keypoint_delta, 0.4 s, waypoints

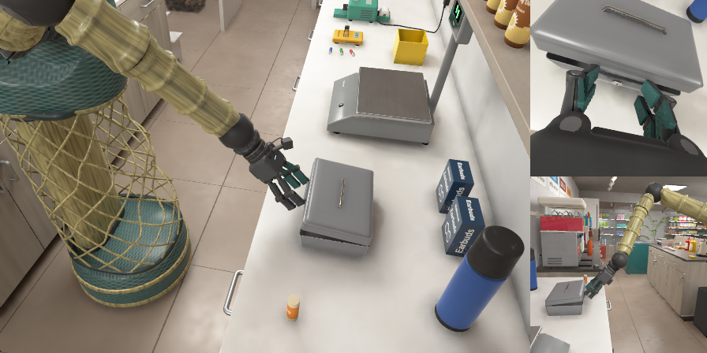R 85 721 724, 66 74 -14, -21 0 -98, 70. Camera 1694, 0 68 74, 100 -1 0

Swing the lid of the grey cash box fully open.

R504488499492504483500504519
